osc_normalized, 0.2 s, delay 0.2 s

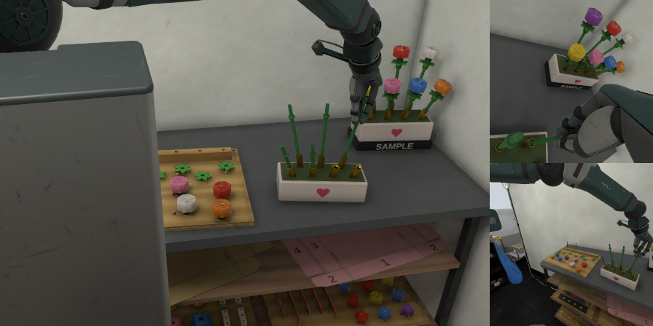R 484 -608 188, -11 13 -99, 56 -81 -17, 0, tips 16 38 125, 24 50 126, 7 54 126. Base. Camera -433 -96 669, 83 -23 -51, -26 -97 2

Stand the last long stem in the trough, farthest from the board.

[0.000, 0.000, 0.000, 0.000, 0.000, 0.000, 1.00, 0.000, 0.000, 0.000, 0.000, 0.000, 0.000, 0.000, 0.000, 0.000, 0.000, 0.000, 0.000]
